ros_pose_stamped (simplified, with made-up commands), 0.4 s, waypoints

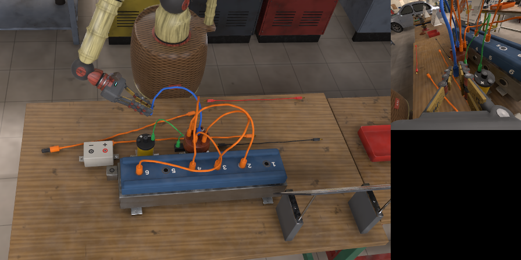R 523 -179 1010, 39 81 -43, 88 -47 -9, 15. Base. Camera 1589 -351 2262, -59 21 -78, 20 97 11
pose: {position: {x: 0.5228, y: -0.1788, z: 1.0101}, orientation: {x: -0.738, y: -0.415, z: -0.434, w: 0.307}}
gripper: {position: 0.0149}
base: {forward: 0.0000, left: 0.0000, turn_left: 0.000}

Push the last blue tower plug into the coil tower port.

pose: {position: {x: 0.5941, y: -0.2252, z: 1.0194}, orientation: {x: -0.715, y: -0.392, z: -0.508, w: 0.277}}
gripper: {position: 0.0002}
base: {forward: -0.0002, left: 0.0001, turn_left: 0.000}
